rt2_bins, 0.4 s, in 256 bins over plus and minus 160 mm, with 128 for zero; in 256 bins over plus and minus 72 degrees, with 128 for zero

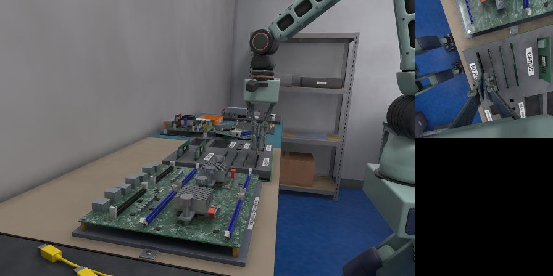R 397 -87 56, 0 0 -100, 100 0 0, 2. Base. Camera 354 792 252, 21 -96 -21, -97 -22 3

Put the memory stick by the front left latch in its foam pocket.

0 127 126 117 128 128 129 255 128 128 128
